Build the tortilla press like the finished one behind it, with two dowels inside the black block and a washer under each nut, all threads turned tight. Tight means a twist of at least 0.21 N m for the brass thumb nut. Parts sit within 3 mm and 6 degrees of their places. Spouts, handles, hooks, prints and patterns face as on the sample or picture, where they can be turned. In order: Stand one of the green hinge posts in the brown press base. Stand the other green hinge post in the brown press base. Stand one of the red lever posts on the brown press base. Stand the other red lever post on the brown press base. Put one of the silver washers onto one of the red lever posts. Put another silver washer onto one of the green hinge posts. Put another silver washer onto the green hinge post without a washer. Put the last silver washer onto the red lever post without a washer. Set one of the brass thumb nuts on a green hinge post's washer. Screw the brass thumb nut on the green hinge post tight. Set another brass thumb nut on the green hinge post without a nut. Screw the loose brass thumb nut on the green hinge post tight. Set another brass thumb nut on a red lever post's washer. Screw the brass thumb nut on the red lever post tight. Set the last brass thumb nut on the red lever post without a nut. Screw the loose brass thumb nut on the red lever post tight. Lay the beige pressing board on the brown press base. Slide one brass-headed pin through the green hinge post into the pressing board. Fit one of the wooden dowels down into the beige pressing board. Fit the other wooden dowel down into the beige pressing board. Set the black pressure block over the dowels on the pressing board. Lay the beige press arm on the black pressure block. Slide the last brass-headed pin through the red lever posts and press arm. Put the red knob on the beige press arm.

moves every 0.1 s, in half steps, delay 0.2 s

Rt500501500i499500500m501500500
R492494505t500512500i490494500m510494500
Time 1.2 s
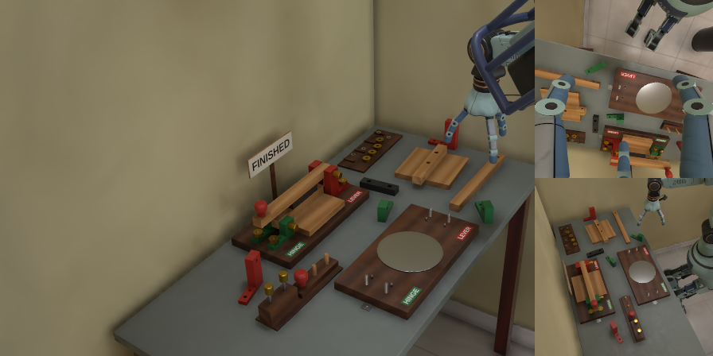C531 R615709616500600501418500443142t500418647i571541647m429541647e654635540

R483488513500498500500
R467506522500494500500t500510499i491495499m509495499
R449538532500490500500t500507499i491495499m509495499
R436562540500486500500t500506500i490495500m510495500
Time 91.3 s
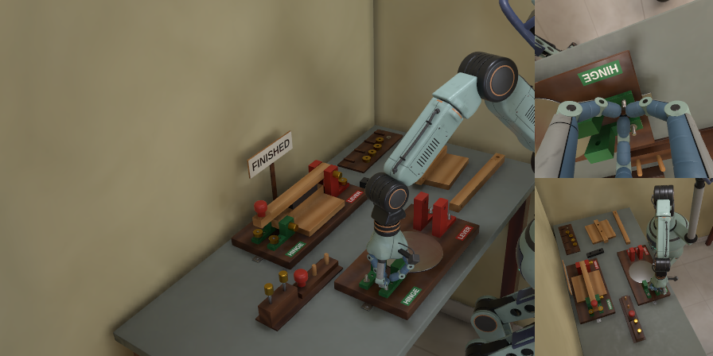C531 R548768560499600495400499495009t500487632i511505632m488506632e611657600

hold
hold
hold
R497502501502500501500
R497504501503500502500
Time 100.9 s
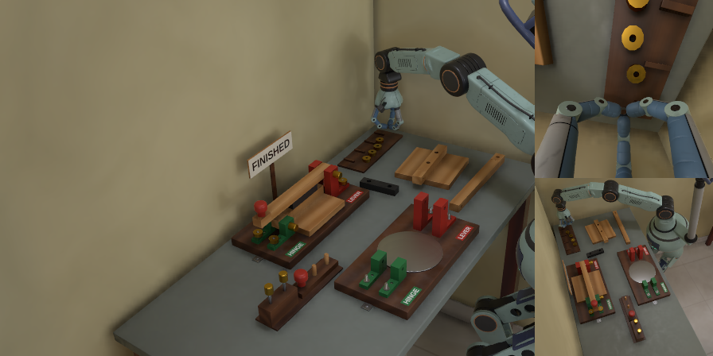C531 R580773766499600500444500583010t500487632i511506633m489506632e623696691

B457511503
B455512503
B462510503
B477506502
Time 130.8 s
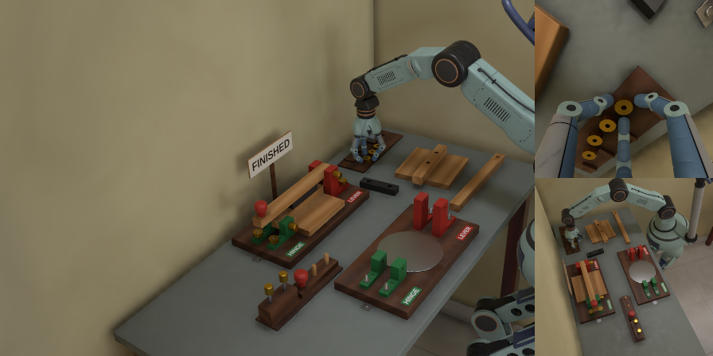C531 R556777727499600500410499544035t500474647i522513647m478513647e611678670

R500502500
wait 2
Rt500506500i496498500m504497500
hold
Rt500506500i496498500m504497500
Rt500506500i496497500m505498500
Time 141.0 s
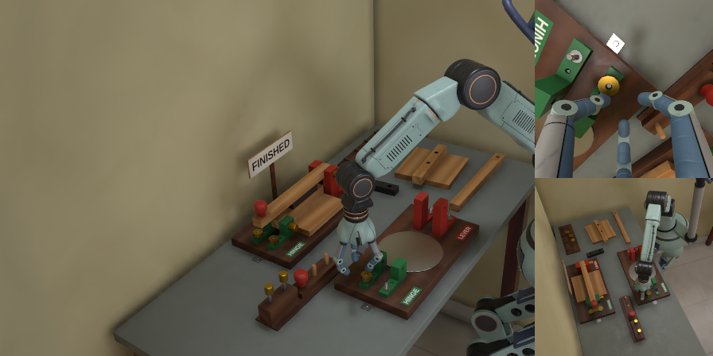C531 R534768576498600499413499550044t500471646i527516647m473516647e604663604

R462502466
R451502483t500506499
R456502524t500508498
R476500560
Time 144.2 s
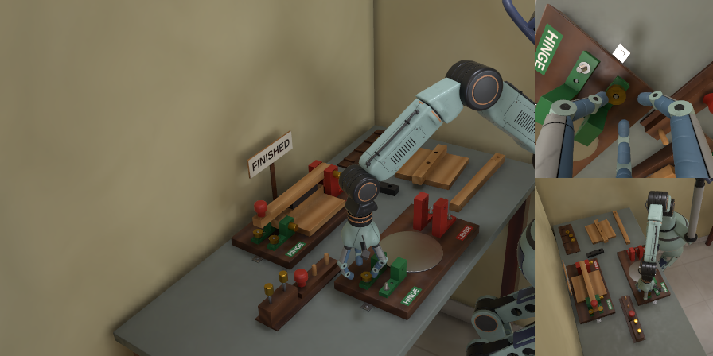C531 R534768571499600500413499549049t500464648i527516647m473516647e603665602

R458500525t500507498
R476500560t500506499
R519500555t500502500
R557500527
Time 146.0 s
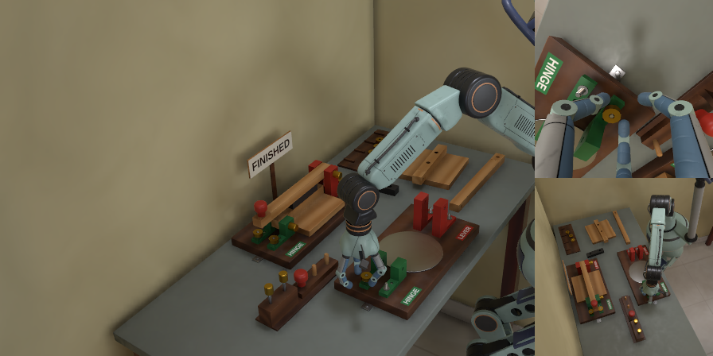C531 R533769566499600499413499550046t500469646i527516647m473516647e602666600

R518500554
R488500545
R479502510
R483500478
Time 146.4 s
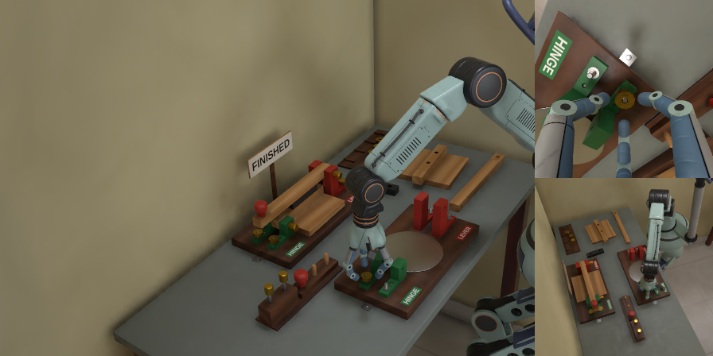C531 R537769575498600499413499550046t500469646i527516647m473516647e605662605

R486500465
R479500465t500502500
R462500471t500505499
R451500483t500507499
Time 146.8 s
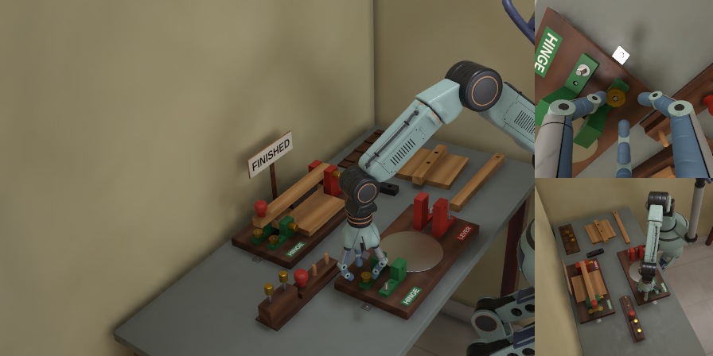C531 R533769571499600499413499549049t500464647i527516647m473516647e603665602

R456502524t500509498
R476502560
R521500556t500501500
R558498525t500498501
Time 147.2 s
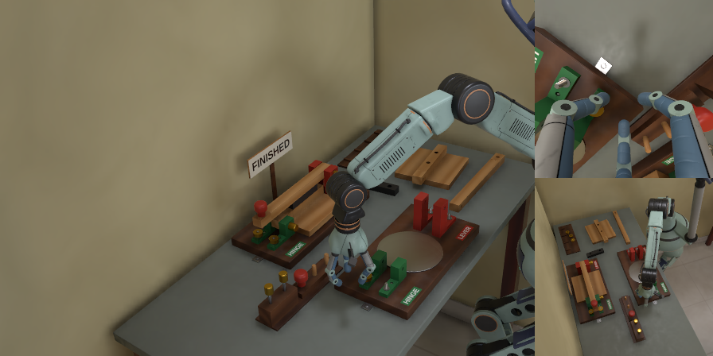C531 R525769572499600499413499550045t500471646i527516647m473516647e598670603

R551498487
R524500463t500498500
R498502458
R479500458
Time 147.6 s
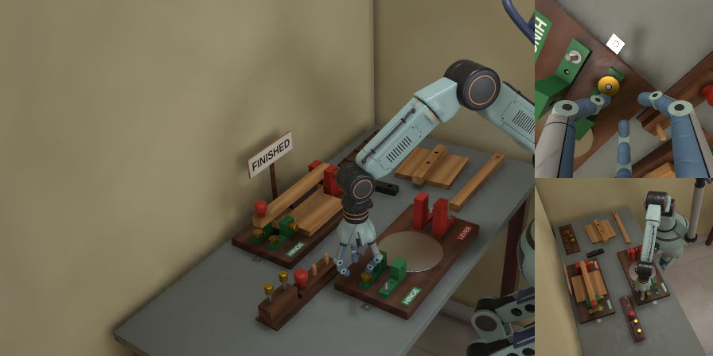C531 R534769576498600500413499550045t500471647i527516647m473516647e604664604

R462502466
R453500484t500507499
R458500525t500508499
R476500560t500505499
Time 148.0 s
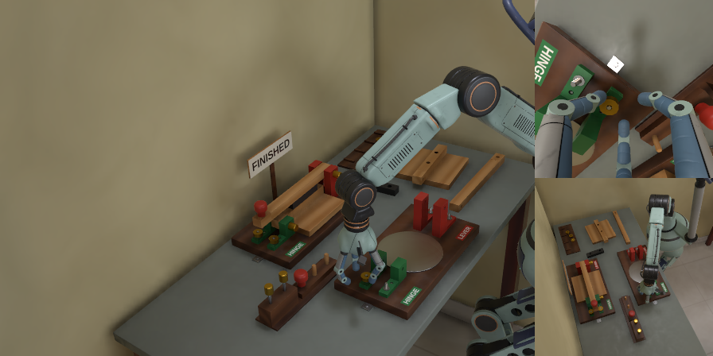C531 R529769568499600500413499549049t500464647i527516647m473516647e600669600

R520500558t500502499
R559500530t500499500
R554500494
R529500466
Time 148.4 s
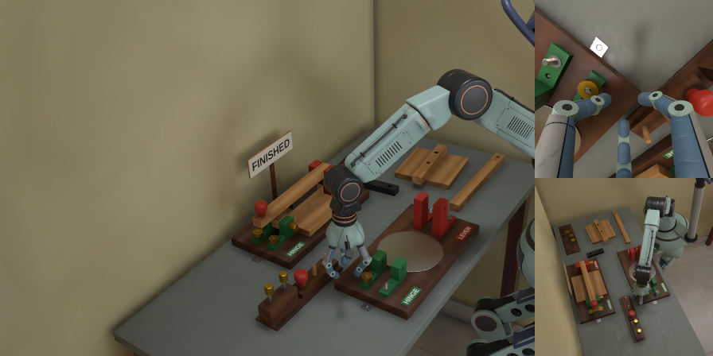C531 R529769578499600499413499550045t500471646i527516647m473516647e602665605

R497502453t500499500
R476500449
R456500460
R449502487t500505499
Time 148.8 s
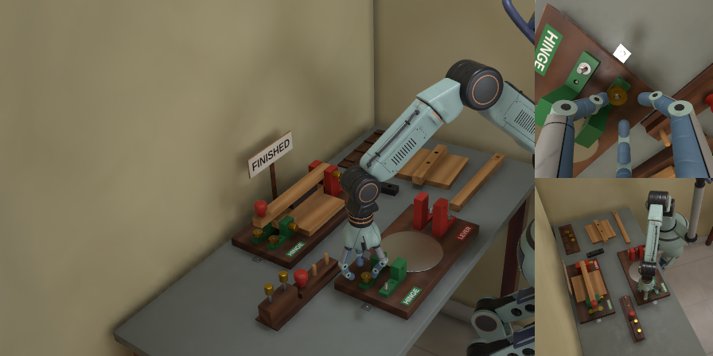C531 R534769571499600499413499549049t500465647i527516647m473516647e602665601

R461500532
R480498565t500501500
R523498557
R558500528
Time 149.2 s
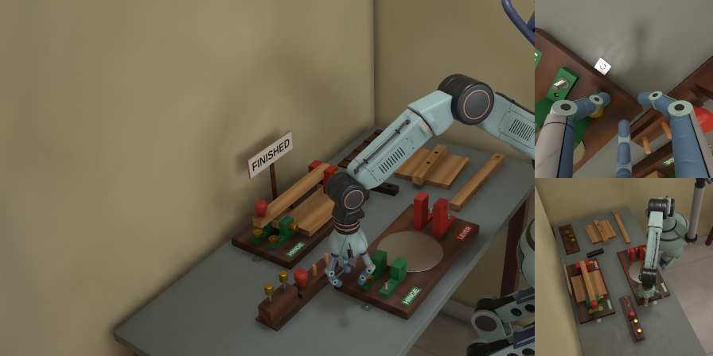C531 R525769572499600499413499550046t500470646i527516647m473516647e598670603

R554500494
R529500466t500499500
R500502452
R476500449
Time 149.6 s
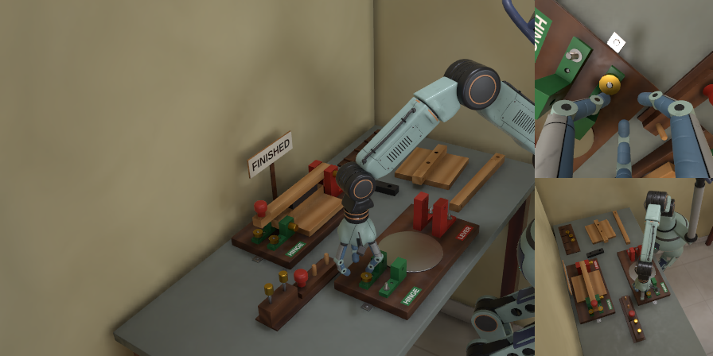C531 R534769576498600499413499550046t500470646i527516647m473516647e604663604

R457500463
R451502488t500505499
R461502532
R481500564
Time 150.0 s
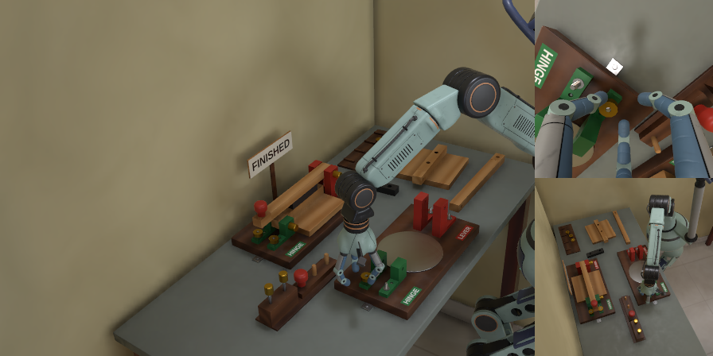C531 R528769567499600500413499550047t500467647i527516647m473516647e599669600

R523500557
R560500529
R554498494
R529498466t500499500
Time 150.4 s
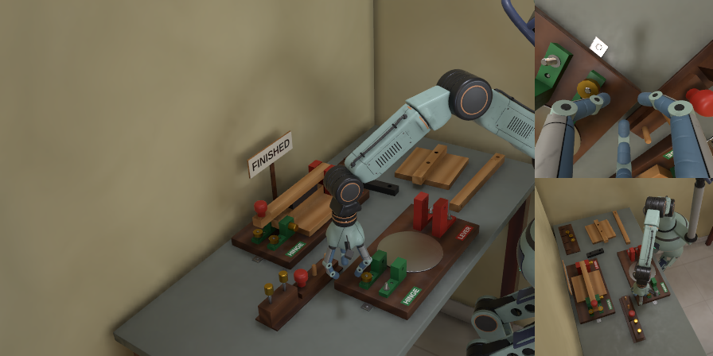C531 R529769578499600499413499550045t500470646i527516647m473516647e602665605

R497500453
R475500451
R456500458t500502500
R450502485t500506499
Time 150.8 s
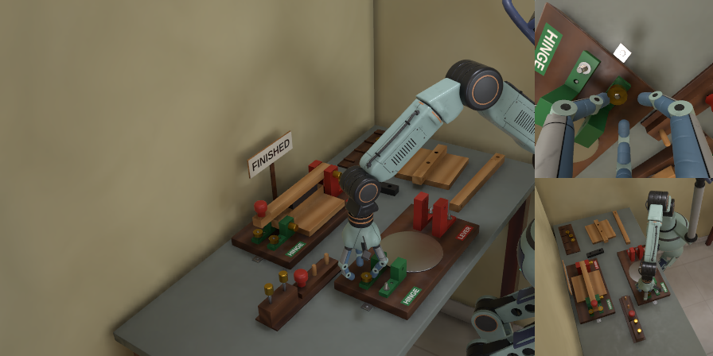C531 R534769572499600500413499549049t500465647i527516647m473516647e602665601

R461502532
R480500565t500501500
R522500559
R559500530
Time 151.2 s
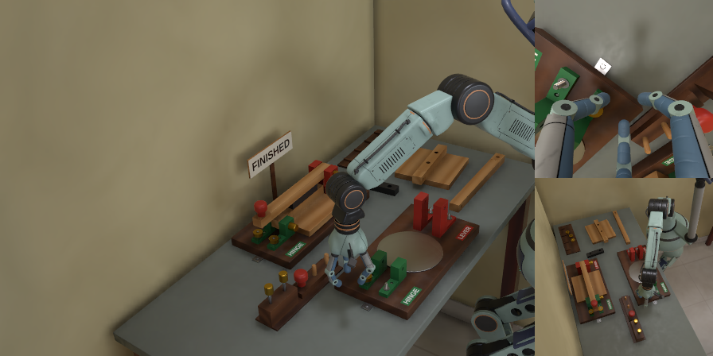C531 R525769572499600499413499550045t500470646i527516647m473516647e598670603

R555498492
R529498466
R497502453
R478502448
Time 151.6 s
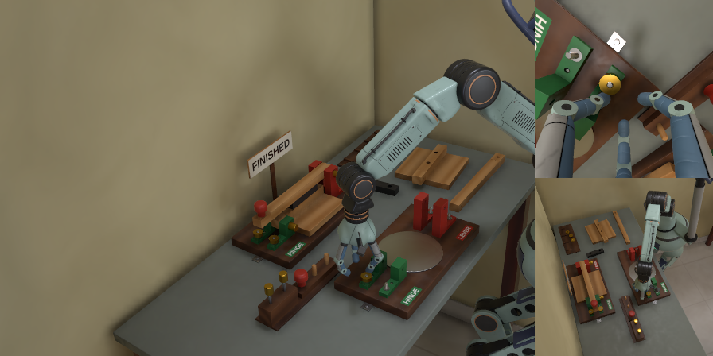C531 R534769576498600499413499550046t500470647i527516647m473516647e604663604

R481500455
R496500469t500505499
R504500486
Rt500500499
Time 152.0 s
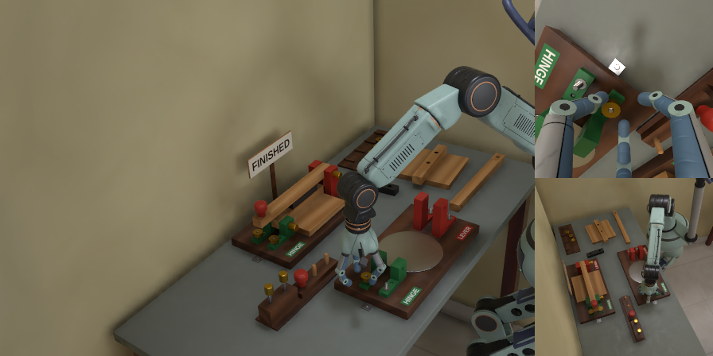C531 R532769566499600500413499549046t500468647i527516647m473516647e602666600

Rt500499500
hold
R502500501t500504500i496497500m504497500
R510500506
R519502515500496500500t500505500i495497500m504497500
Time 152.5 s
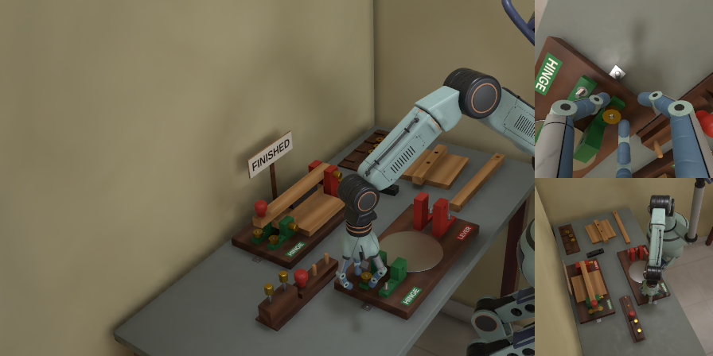C531 R533769565499600499413499550046t500469647i527516647m473516647e602666599

R521504516500484500500t500502500i497498499m503498499
R519504512500468500500t500506498i492495497m508495497
R510502506500450500500t500502499i496498499m504498499
R503500502501438498500t500506498i492496497m507496497
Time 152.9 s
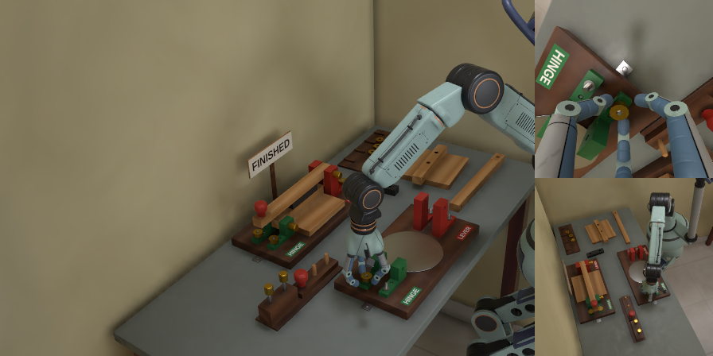C531 R537770568499600499409499542035t500474646i522512646m478512646e605663601

R500500500501432498500t500498502i503502502m496503502
R500500500500434500500i505503502
R500500500500444500500i506503502m495504502
R500500500500458500500t500499500i503501501m498501501
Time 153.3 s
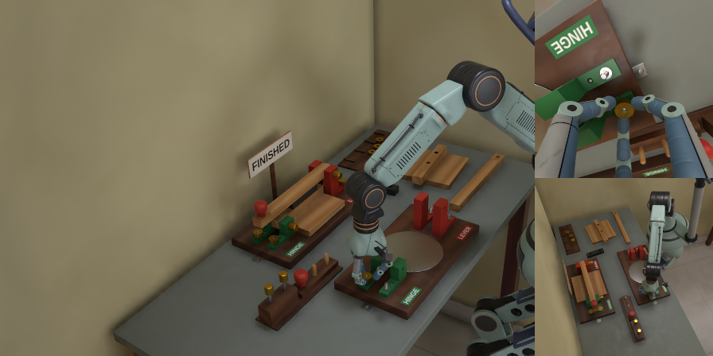C531 R537770569499600499400499496028t500477646i518511646m481511646e605663602

R500502500500478500500i501500500
Ri499499500m501500500
R500500500
hold
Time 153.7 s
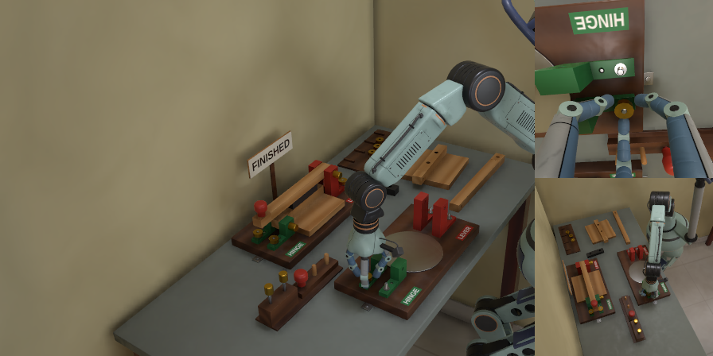C531 R537770569499600499405499470035t500475647i523513647m478513647e605663602

hold
Rt500505500i495497500m505497500
hold
Rt500505500i495497500m505497500
Rt500505500i495497500m505497500
Rt500505500i499500499m501499499
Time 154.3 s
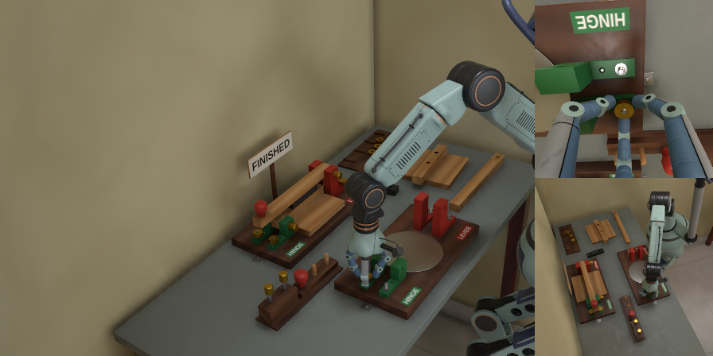C531 R537770569499600499405499470026t500480647i518510647m482511647e605663601

Rt500504498i493496496m507496496
Rt500511494i482490490m517490490
Rt500518489i474485483m526485483
R500500500500502500500t500520489i473484482m527484482
R500498500500508500500
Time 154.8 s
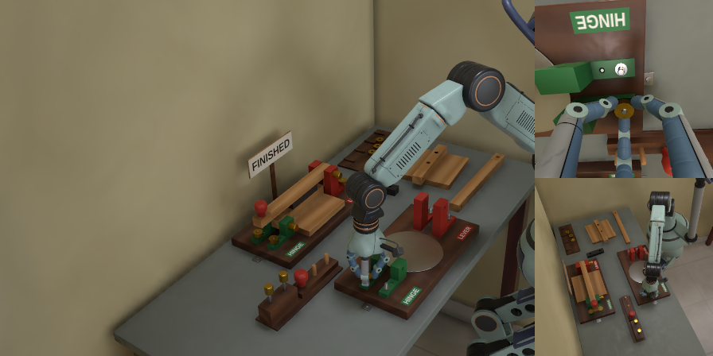C531 R537770569499600499405499470021t500482646i516510647m484510646e605663601

R500498500500516500500
R500498500500520500500m525484483
R500498500500520500500
R501498498500520500500
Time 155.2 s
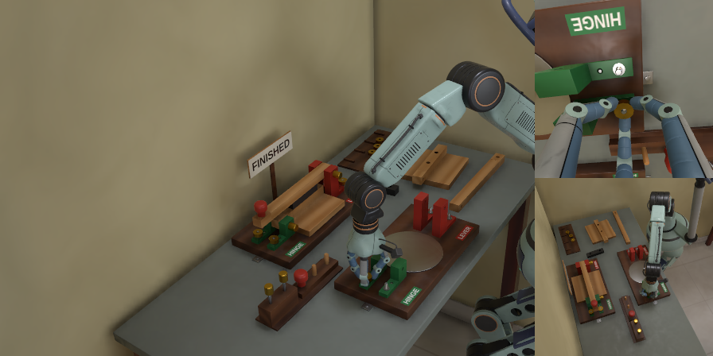C531 R537770569499600499402499478020t500482646i516509646m485511646e604663601

R501498498500522500500i473487482m523482483
R501498498500522500500
R501498498500520500500i472488482m521480483
R501498498500520500500
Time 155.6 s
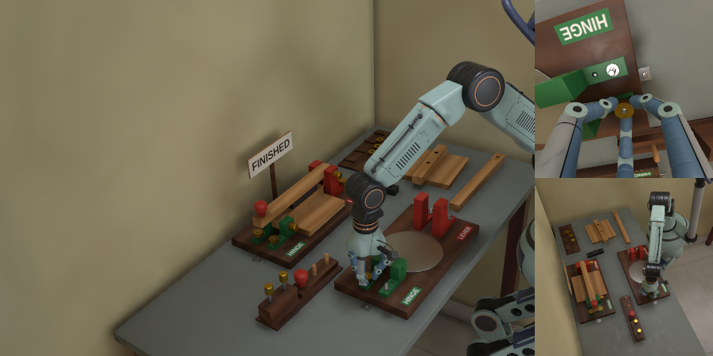C531 R537770569499600499400499494020t500482646i517507646m487512646e604663601

R501498498500522500500i471489483m520478484
R501498498500522500500
R501498498500522500500
R501498498500522500500i470490482m519477484
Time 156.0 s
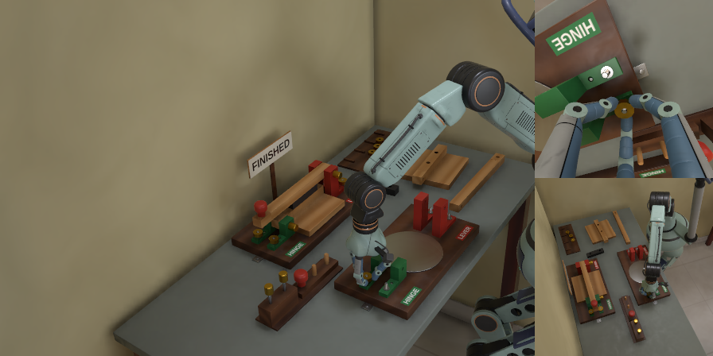C531 R537770569499600499400499509020t500482646i518507646m487513646e604663601

R501498498500522500500
Ri469491482m518476484
hold
Ri469492482m518475484
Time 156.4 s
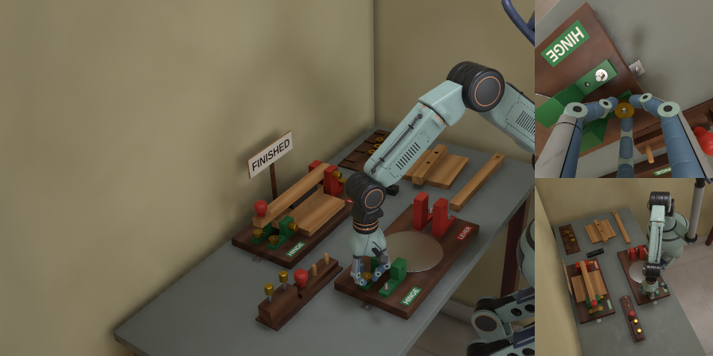C531 R537770569499600500403499523020t500482646i518507646m487513646e604663601

hold
Rt501515492i478491488m517482488
Rt500505498i491497497m505493497
Rt500499500i501500500m499500500
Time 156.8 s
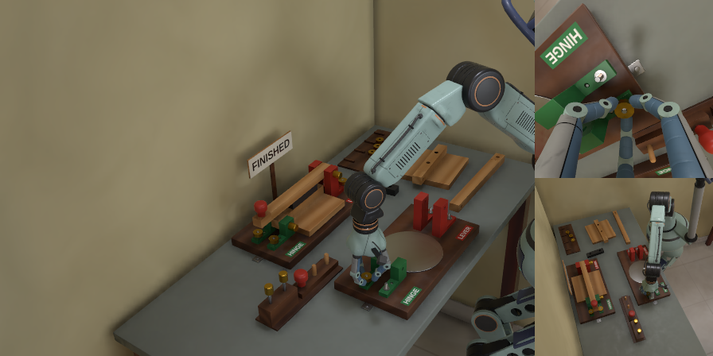C531 R537770569499600499403499523020t500482646i517507646m487513646e604663601

Rt500497500i502502500m497501500
R501500498500502500500t500496500i503503500m496502500
hold
R500500500i502501500
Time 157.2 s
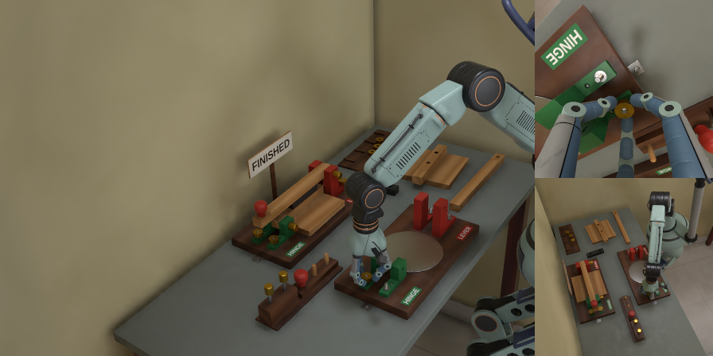C531 R537770569499600499403499524027t500479646i520508647m484515647e605663601

Ri501501500m498499500
R500500500500498500500t500499500i500502500m498498500
R500500500500484500500m497498500
R500500500500466500500t500499500m498498500
R500500500500450500500
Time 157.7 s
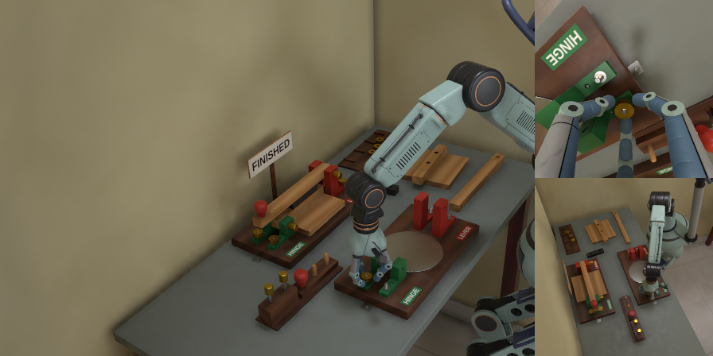C531 R537770569499600499402499522031t500477646i522511647m481514647e605663601

R500500500500442500500t500499500m499499500
R500500500500448500500
R500500500500460500500
R500500500500478500500
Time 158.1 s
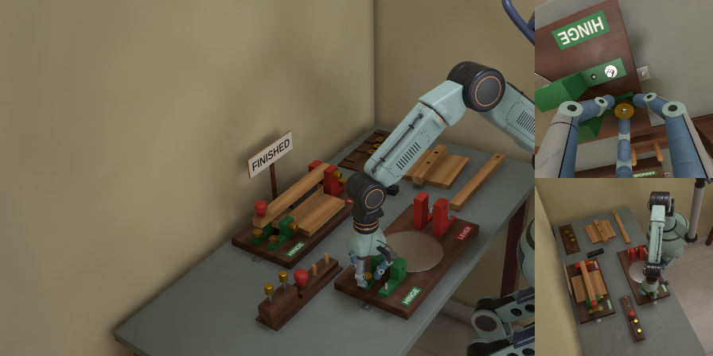C531 R537770569499600499401499484032t500476646i521511647m479512647e605663601

Ri500501499
hold
R500500500500500500500i500501500
hold
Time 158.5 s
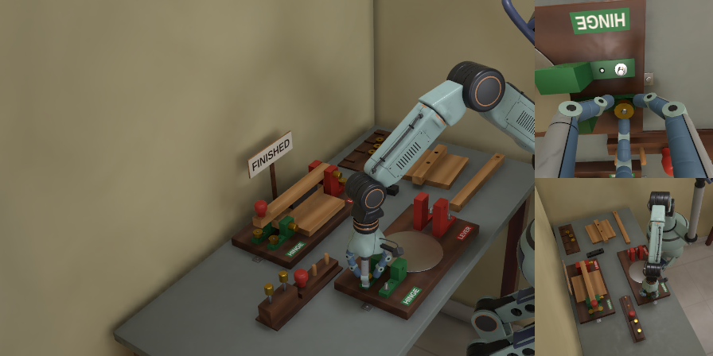C531 R537770569499600499405499470033t500476646i521512646m479512647e605663601

Rt500504500i496498500m504497500
hold
Rt500504500i496497500m504498500
Rt500504500i496498500m505498500
Rt500504500i496498500m501500500
Rt500503499i495497498m506497498
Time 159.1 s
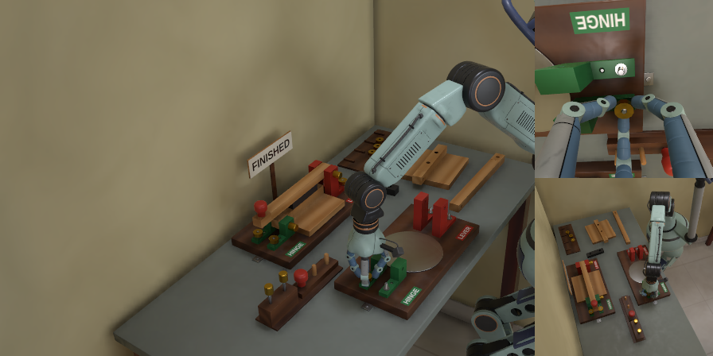C531 R537770569499600499405499470024t500480646i518510647m482510647e605663601

Rt500512494i484491491m517490490
Rt500517491i478487486m523486485
Rt500516492i479488487
R500500500500504500500m522488487
R500498500500510500500i480490488
